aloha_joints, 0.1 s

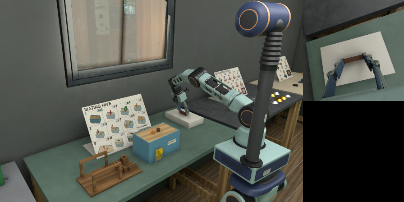R joints -9 68 -32 52 7 60 78, 705 -158 70, 3 -39 -92, -100 -10 1, 69. Torso joints 404. Base. Camera -566 950 760, 79 -51 -34, -54 -84 1
[-0.157, 1.183, -0.551, 0.913, 0.121, 1.048, 1.361, 0.50, 0.404, 0.000, 0.000, 0.000]

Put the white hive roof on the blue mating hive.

[-0.163, 1.165, -0.553, 0.927, 0.118, 1.050, 1.357, 0.43, 0.404, 0.000, 0.000, 0.000]
